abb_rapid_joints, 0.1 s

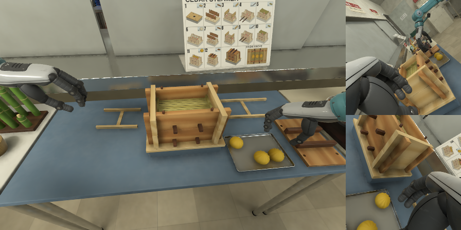R joints 118 96 -105 126 94 -57 -5, 417 -352 151, 0 0 -100, 82 57 0, 54, tips 15 12 124, 24 82 125, 6 81 125. L joints 90 68 -65 101 134 -63 -52, 484 214 256, 7 -40 -91, -17 90 -40, 23, tips 15 -28 125, 24 -66 125, 6 -66 125. Torso joints 240. Base. Head -5 45. Camera 178 -8 497, 71 -7 -70, -9 -100 0
T_ROB_R: MoveAbsJ [118.4,95.7,-104.6,126.4,93.5,-56.5,-4.7], vmax, fine, tool0;
T_ROB_R: g_MoveTo 54.2;
T_ROB_R: Set_thumb [15.5,12.2,124.1];
T_ROB_R: Set_index [23.8,81.5,125.4];
T_ROB_R: Set_middle [6.1,81.4,125.2];
T_ROB_L: MoveAbsJ [89.5,67.7,-65.4,101.5,134.2,-63.0,-52.0], vmax, fine, tool0;
T_ROB_L: g_MoveTo 22.6;
T_ROB_L: Set_thumb [14.7,-27.9,124.6];
T_ROB_L: Set_index [23.8,-65.6,125.4];
T_ROB_L: Set_middle [6.3,-65.5,125.3];
Set_torso [239.6];
Set_base [0.0,0.0,0.0];
Set_head [-5.4,44.6];

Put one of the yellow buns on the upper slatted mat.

T_ROB_R: MoveAbsJ [116.9,95.3,-114.0,125.8,87.6,-47.7,-5.4], vmax, fine, tool0;
T_ROB_R: g_MoveTo 54.5;
T_ROB_R: Set_thumb [15.6,11.9,124.2];
T_ROB_R: Set_index [24.6,82.0,125.3];
T_ROB_R: Set_middle [6.1,81.5,125.2];
T_ROB_L: MoveAbsJ [89.1,67.5,-65.6,101.2,134.2,-62.8,-52.4], vmax, fine, tool0;
T_ROB_L: g_MoveTo 22.7;
T_ROB_L: Set_thumb [14.9,-27.9,124.6];
T_ROB_L: Set_middle [6.3,-65.6,125.3];
Set_torso [242.1];
Set_head [-5.5,44.6];
